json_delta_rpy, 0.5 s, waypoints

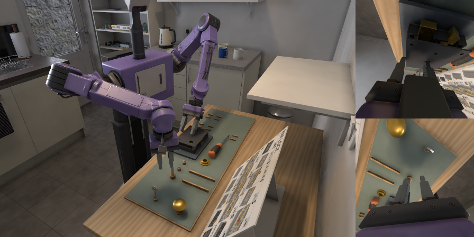R 503 -285 116, 0 0 -100, -59 -81 0, 29. L 384 -22 78, 13 -60 -79, 98 21 0, 48. Base. Camera 984 -720 679, -59 63 -50, 74 67 -3

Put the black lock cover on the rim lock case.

{"right": {"position": {"x": -0.4, "y": 0.4, "z": 0.4}}, "left": {"position": {"x": -0.7, "y": -3.6, "z": -7.3}, "rotation": {"roll": -0.2, "pitch": -0.2, "yaw": 0.0}, "grip": 0.39}, "base": {"forward": 0.1, "left": 0.0, "turn_left": 0.0}}
